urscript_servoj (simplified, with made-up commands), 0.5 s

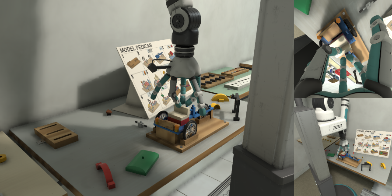R joints -28 65 138 4 -25 93, 253 95 118, 2 -2 -100, 36 -93 3, 19, tips 0 -17 146, 97 -32 141, 10 15 146, -9 15 146, -97 -32 141. Torso joints 976. Base. Camera -407 510 388, 87 -38 -31, -41 -91 0
servoj([-0.4853, 1.1380, 2.4170, 0.0641, -0.4277, 1.6308])
rq_move(225)
set_thumb([0.000, -0.017, 0.146])
set_index([0.097, -0.032, 0.141])
set_middle([0.010, 0.015, 0.146])
set_ring([-0.009, 0.015, 0.146])
set_little([-0.097, -0.032, 0.141])
set_torso([0.976])
set_base([0.000, 0.000, 0.0000])

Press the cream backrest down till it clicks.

servoj([-0.4860, 1.1209, 2.4289, 0.0654, -0.4219, 1.6305])
set_index([0.112, -0.036, 0.130])
set_middle([0.010, 0.014, 0.147])
set_ring([-0.010, 0.013, 0.147])
set_little([-0.111, -0.036, 0.130])
set_base([0.000, 0.000, 0.0001])
